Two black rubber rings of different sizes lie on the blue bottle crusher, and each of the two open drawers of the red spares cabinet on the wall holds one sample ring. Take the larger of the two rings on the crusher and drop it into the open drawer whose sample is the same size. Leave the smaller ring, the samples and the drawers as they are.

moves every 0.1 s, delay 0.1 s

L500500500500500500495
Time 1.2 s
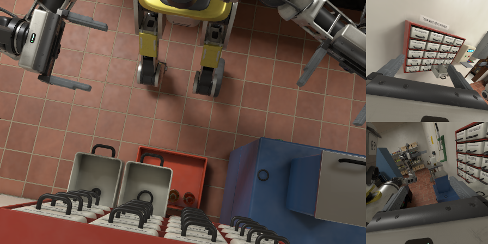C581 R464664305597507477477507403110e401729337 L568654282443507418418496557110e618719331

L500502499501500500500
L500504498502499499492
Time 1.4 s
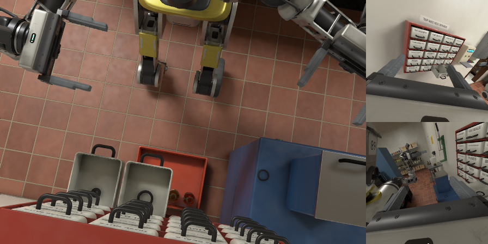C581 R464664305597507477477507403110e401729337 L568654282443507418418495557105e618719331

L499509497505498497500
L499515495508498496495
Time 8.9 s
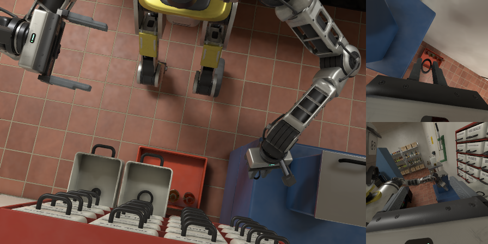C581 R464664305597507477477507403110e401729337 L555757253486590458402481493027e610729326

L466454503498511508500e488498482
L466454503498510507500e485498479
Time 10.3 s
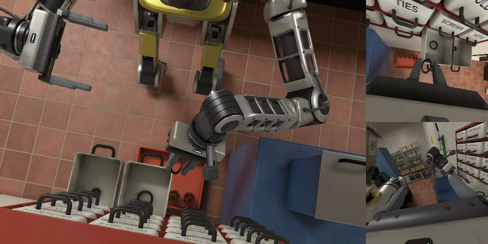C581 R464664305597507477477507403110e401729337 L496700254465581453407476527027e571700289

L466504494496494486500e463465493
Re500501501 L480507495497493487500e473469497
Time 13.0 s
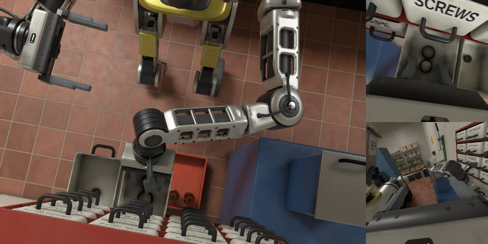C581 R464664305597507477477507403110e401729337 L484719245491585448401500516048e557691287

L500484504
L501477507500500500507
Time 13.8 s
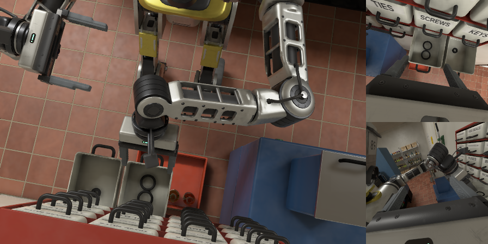C581 R464664305597507477477507403110e401729337 L486698259491585448401499517090e560674289

L503491516e504481505
L502495509e502487504
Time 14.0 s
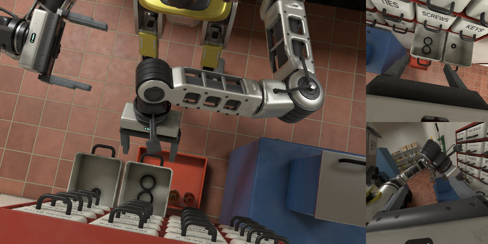C581 R464664305597507477477507403110e401729337 L487695264491585448401499517090e561669290

L501498504
L500499501
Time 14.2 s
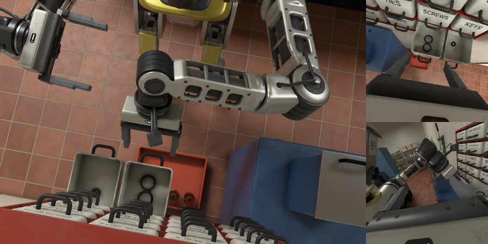C581 R464664305597507477477507403110e401729337 L487695266491585448401499517090e561668291

hold
hold
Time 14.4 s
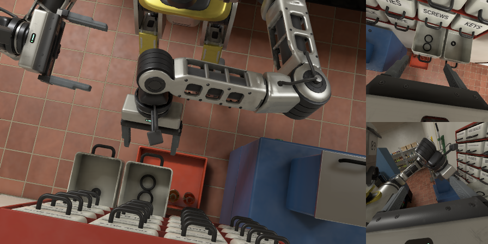C581 R464664305597507477477507403110e401729337 L487694266491585448401499517090e561668291

hold
hold
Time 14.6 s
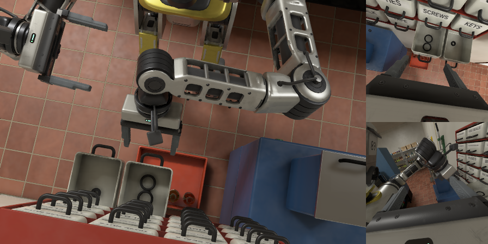C581 R464664305597507477477507403110e401729337 L487694266491585448401499517090e561668291

hold
hold
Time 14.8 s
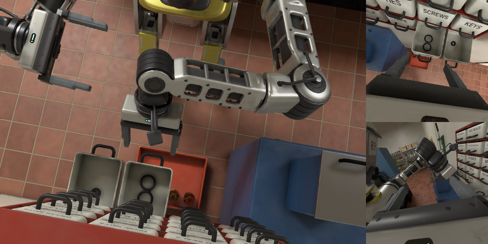C581 R464664305597507477477507403110e401729337 L487694266491585448401499517090e561668291

hold
hold
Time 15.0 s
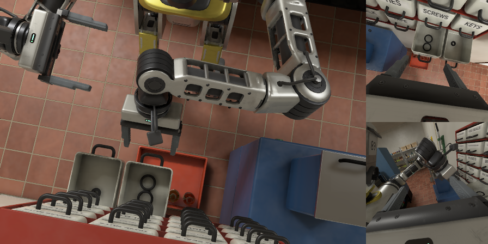C581 R464664305597507477477507403110e401729337 L487694266491585448401499517090e561668291

done
